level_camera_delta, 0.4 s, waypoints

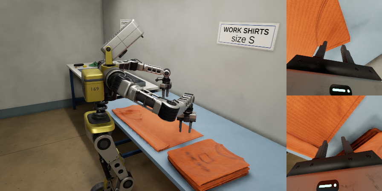R 271 636 1138, 0 100 0, 99 0 -16, 45. L 202 615 1684, 0 100 0, 64 0 77, 45. Base. Camera 724, 1 34 94, 100 -2 0

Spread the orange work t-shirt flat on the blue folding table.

R608476592500500500500 L528497521500514500500 B500500500
